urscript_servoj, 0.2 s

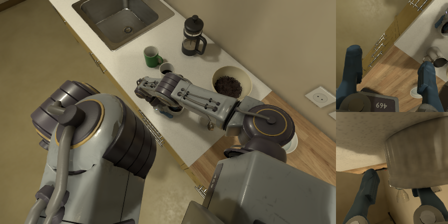R joints 75 10 -10 43 -14 -88 0, 297 -321 39, -83 -1 -56, 1 -100 0, 35. L joints 153 -13 67 79 60 -67 8, 306 -60 438, 0 0 -100, 0 -100 0, 72. Torso joints 681. Base. Camera 185 -50 788, 16 -32 -93, -90 -44 0
servoj([1.3150, 0.1715, -0.1704, 0.7476, -0.2412, -1.5288, -0.0068]) # right
rq_move(131) # right
servoj([2.6629, -0.2317, 1.1674, 1.3784, 1.0524, -1.1640, 0.1369]) # left
rq_move(0) # left
set_torso([0.681])
set_base([0.000, 0.000, 0.0000])

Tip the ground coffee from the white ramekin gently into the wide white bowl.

servoj([1.3121, 0.1719, -0.1689, 0.7419, -0.2401, -1.5329, -0.0072]) # right
rq_move(255) # right
set_base([0.000, 0.000, -0.0002])
